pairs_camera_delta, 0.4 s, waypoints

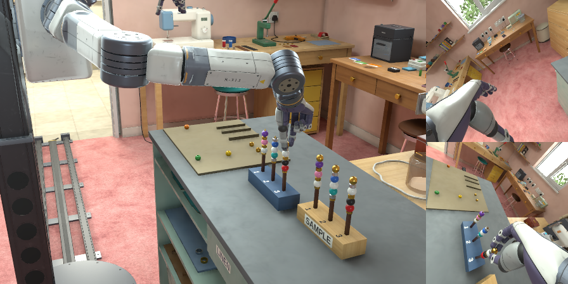R 176 0 1129, 0 93 38, 40 -35 85, 10, tips 15 33 124, 24 58 126, 6 58 125, -10 40 66, -22 39 59. L -164 -511 1834, 0 93 37, -79 22 -57, 96, tips 15 12 123, 21 -106 124, 4 -106 125, -13 -107 122, -28 -104 102. Base. Camera 591, 0 -93 -37

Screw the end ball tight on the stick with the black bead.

R: position x=+0 y=+0 z=+0 grip=-10 thumb thumb_x=+2 thumb_y=+18 thumb_z=-7 index index_x=-2 index_y=-10 index_z=-4 middle middle_x=+0 middle_y=-7 middle_z=-4 ring ring_x=+0 ring_y=+0 ring_z=-5 little little_x=+1 little_y=+1 little_z=-5 | L: position x=+0 y=+0 z=+0 | base forward=+0 left=+0 turn_left=+0.0
